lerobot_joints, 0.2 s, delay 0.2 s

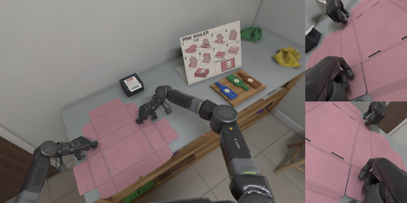R joints 92 35 -86 59 120 -64 -67, 637 -180 748, 1 6 -100, 18 98 6, 29, tips 15 17 107, 16 77 107, 6 44 75, -10 40 66, -22 39 60. L joints 92 34 -85 59 119 -64 -65, 638 164 748, 1 -5 -100, -17 98 -5, 29, tips 16 -17 107, 16 -77 107, 6 -44 74, -10 -40 66, -21 -39 60. Torso joints 153. Base. Camera 164 -11 1561, 56 -26 -78, -50 -86 -8
{"right_j1.pos": 91.9, "right_j2.pos": 35.4, "right_j3.pos": -85.6, "right_j4.pos": 58.7, "right_j5.pos": 120.3, "right_j6.pos": -64.4, "right_j7.pos": -66.9, "right_grip.pos": 30, "right_thumb_x.pos": 15.4, "right_thumb_y.pos": 16.7, "right_thumb_z.pos": 106.9, "right_index_x.pos": 16.1, "right_index_y.pos": 77.1, "right_index_z.pos": 107.4, "right_middle_x.pos": 5.9, "right_middle_y.pos": 44.0, "right_middle_z.pos": 74.6, "right_ring_x.pos": -10.1, "right_ring_y.pos": 40.2, "right_ring_z.pos": 66.2, "right_little_x.pos": -21.7, "right_little_y.pos": 38.8, "right_little_z.pos": 59.5, "left_j1.pos": 91.5, "left_j2.pos": 33.6, "left_j3.pos": -84.8, "left_j4.pos": 58.6, "left_j5.pos": 118.6, "left_j6.pos": -64.3, "left_j7.pos": -65.2, "left_grip.pos": 30, "left_thumb_x.pos": 15.8, "left_thumb_y.pos": -16.6, "left_thumb_z.pos": 106.7, "left_index_x.pos": 16.1, "left_index_y.pos": -76.9, "left_index_z.pos": 107.3, "left_middle_x.pos": 6.2, "left_middle_y.pos": -43.7, "left_middle_z.pos": 74.5, "left_ring_x.pos": -9.9, "left_ring_y.pos": -40.0, "left_ring_z.pos": 66.5, "left_little_x.pos": -21.3, "left_little_y.pos": -39.0, "left_little_z.pos": 60.0, "t1.pos": 152.7, "forward.pos": 0.0, "left.pos": 0.0, "turn_left.pos": 0.0}

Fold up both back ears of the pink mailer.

{"right_j1.pos": 91.9, "right_j2.pos": 34.9, "right_j3.pos": -85.7, "right_j4.pos": 59.0, "right_j5.pos": 119.9, "right_j6.pos": -64.0, "right_j7.pos": -66.1, "right_grip.pos": 30, "right_thumb_x.pos": 15.8, "right_thumb_y.pos": 17.0, "right_thumb_z.pos": 107.0, "right_index_x.pos": 16.0, "right_index_y.pos": 77.2, "right_index_z.pos": 108.0, "right_middle_x.pos": 5.9, "right_middle_y.pos": 44.0, "right_middle_z.pos": 74.2, "right_ring_x.pos": -10.1, "right_ring_y.pos": 40.2, "right_ring_z.pos": 66.2, "right_little_x.pos": -21.4, "right_little_y.pos": 38.9, "right_little_z.pos": 59.5, "left_j1.pos": 91.5, "left_j2.pos": 33.0, "left_j3.pos": -84.9, "left_j4.pos": 58.8, "left_j5.pos": 118.2, "left_j6.pos": -63.8, "left_j7.pos": -64.5, "left_grip.pos": 30, "left_thumb_x.pos": 15.8, "left_thumb_y.pos": -16.5, "left_thumb_z.pos": 106.6, "left_index_x.pos": 15.8, "left_index_y.pos": -77.1, "left_index_z.pos": 107.6, "left_middle_x.pos": 5.7, "left_middle_y.pos": -43.3, "left_middle_z.pos": 73.8, "left_ring_x.pos": -9.9, "left_ring_y.pos": -40.0, "left_ring_z.pos": 66.6, "left_little_x.pos": -21.0, "left_little_y.pos": -39.1, "left_little_z.pos": 60.2, "t1.pos": 152.6, "forward.pos": -0.1, "left.pos": 0.1, "turn_left.pos": 0.0}
